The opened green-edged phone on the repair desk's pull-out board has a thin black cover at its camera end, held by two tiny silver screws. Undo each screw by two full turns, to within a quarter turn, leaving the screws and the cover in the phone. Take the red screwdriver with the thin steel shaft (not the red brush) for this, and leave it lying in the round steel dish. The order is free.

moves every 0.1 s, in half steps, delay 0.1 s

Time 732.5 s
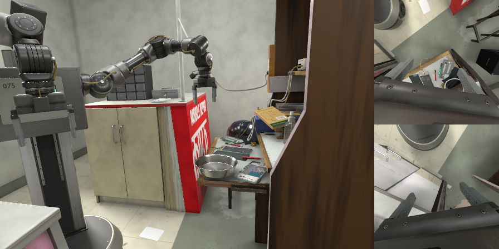C512 R404538394500600500585500553110e345453379 L523534535500600500585500553110e465457555

hold
R500504500 L500504500
R500518500e500518500 L500516500e500518500
R500536500e500536500 L500534500e500536500
R500552500e499550498 L500552500e500550500
R499556498e501552497 L500558500e502554504
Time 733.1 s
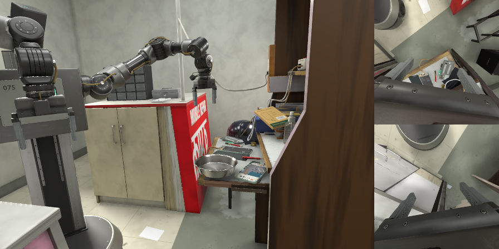C512 R404542394500600500585500553110e345456379 L523537535500600500585500553110e465461555

R497554499e501552497 L498554501e502552504
R498550501e499550498 L500548500e501550502
R500548500e500548500 L499546498e500548500
R500546500e500546500 L499544498e499546498
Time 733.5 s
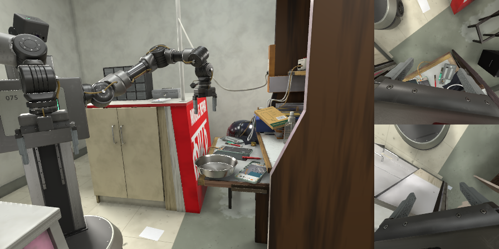C512 R404553394500600500585500553110e345468378 L523549535500600500585500553110e465473556

R500542500e499544503 L500542500e497542499
R498530501e495536504 L500530500e496536495
L498514501
L498502501
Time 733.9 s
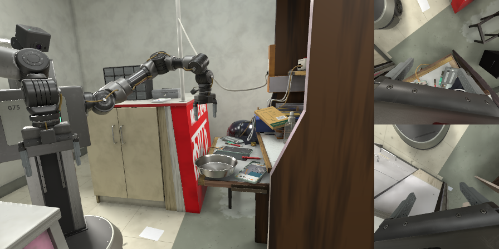C512 R404561394500600500585500553110e345475379 L523556535500600500585500553110e465480555

hold
R500502500
hold
L500502500500500500460
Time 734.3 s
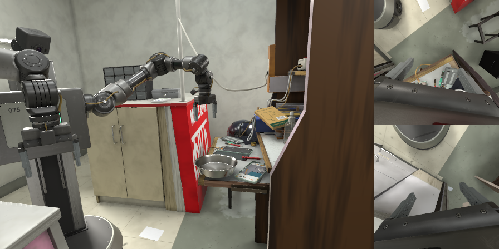C512 R404560394500600500585500553110e345475379 L523556535500600500585500553110e465480555

L506504484500496500460e505494487
L518508461499490498460e512486468
L532514433498482496460e524480446
L542518413498476496460e532482429
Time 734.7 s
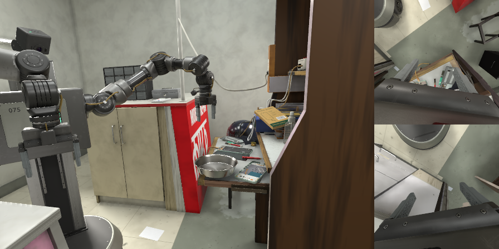C512 R404560395500600500585500553110e345475379 L524557533500600500583500555080e466479553

L546522401498472496462e541498425
L550524397498470495500e547512424
L551524394498468495500
L551522394498468495500
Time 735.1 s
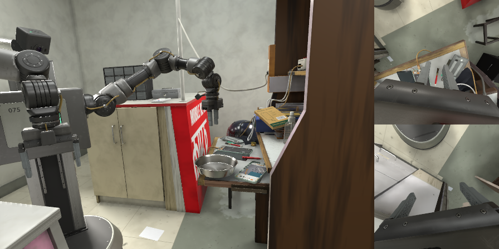C512 R404561394500600500585500553110e345475379 L532561515502600500573498569028e473477539

L550522392498470495500
L550524392495470494500
L551524394495470494500
L552522396495470494500
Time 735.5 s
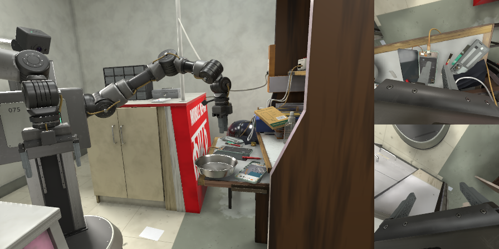C512 R404561394500600500585500553110e345475379 L542566495506600499557497582028e481482521

L551522394496470495500
L551520394496470495500
L546520403496472495500
L543518415496476495500
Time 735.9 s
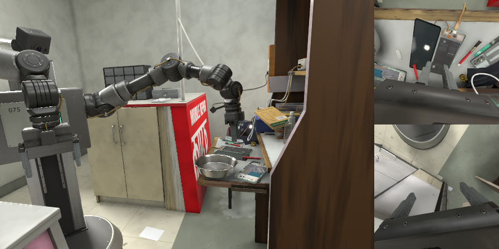C512 R404561394500600500585500553110e345475379 L553571473509600499538498593028e487491495

L536514429496480495500
L529510441496482495500
L522508455497488497500
L514506467497492499500
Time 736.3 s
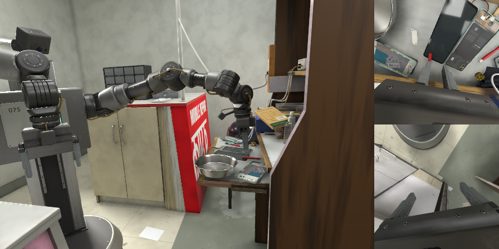C512 R404561394500600500585500553110e345475379 L559573461511599498526499597028e487499483

L509504481499496498500
hold
hold
hold
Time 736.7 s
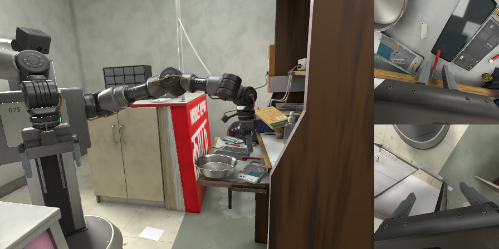C512 R404561394500600500585500553110e345475379 L561574457512599498522500598028e487503478

hold
L502520499500500500494
L502540499e505508511
L502550499e507508515
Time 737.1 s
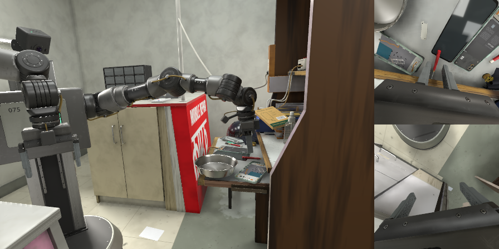C512 R404561394500600500585500553110e345475379 L561578457512599498522500597022e487505478

L500540500e504500514
L499522498e502498510
Le501496506
hold
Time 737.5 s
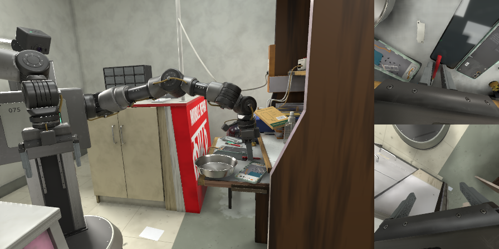C512 R404561394500600500585500553110e345475379 L561583457512599498522500597022e488505480

L500500500500502500478
hold
hold
hold
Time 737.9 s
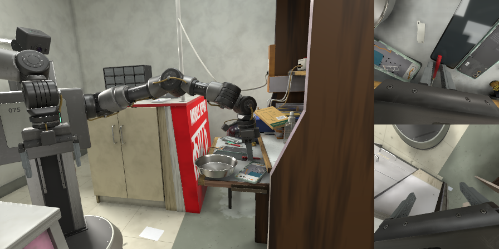C512 R404561394500600500585500553110e345475379 L561583456512599497523500597013e488504480

hold
hold
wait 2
R518486505500500491460 L476488506
R540472511503500481460 L450472511
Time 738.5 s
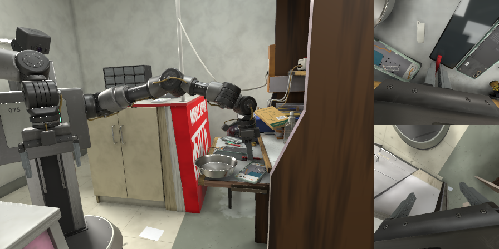C512 R404561394500600500585500553110e345475379 L561583456512599498523500597008e488504480

R563456518505500472460 L425446518
R574448524504498465460 L414426519
R583442524504498461460 L410418509499502503500
R588438524505498458460 L411420498496508506500
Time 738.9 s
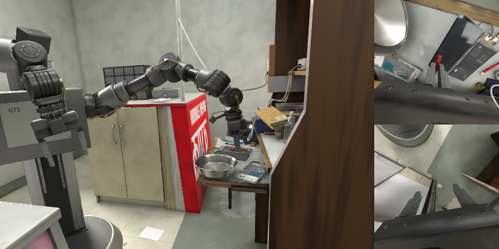C512 R416552398519598502583483554072e344474379 L547573459513599497523500597008e485489492

R590436525507500457460 L411426476487522510500
R590436526505500458500 L406432456481536515500
R590436526505500458500 L400434444474546516500
R588434526505498458500 L400436437472548515500
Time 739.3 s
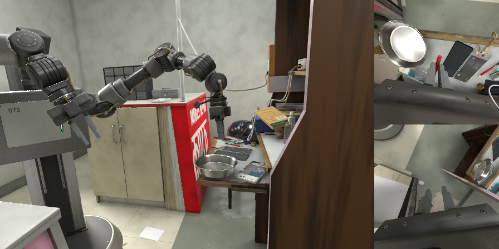C512 R433540403544590506575460553026e343473379 L530559454505599487538510592008e480476505

R588434526505498458500 L401436435469548514500
R588434526505498456500e509504505 L400436433468546512500
R588434524505498458500e510498513 L402436437467544508500
R583436524505500458500e508490518 L402436437464544507500
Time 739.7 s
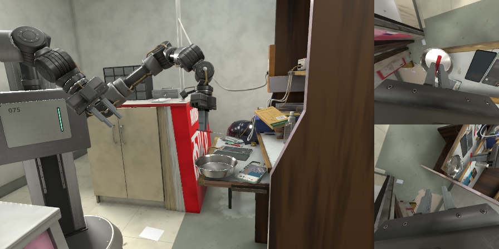C512 R450528408566574510561440552026e345474379 L511547442491594468562530572008e477473515

R573442522505500463500e511496515 L402434437463544506500
R564454520504500465500e515506509 L401434435462542504500
R550468513504498474500e514508507 L407438439463538501500
R539480509503500481500e512502512 L414442444463536501500
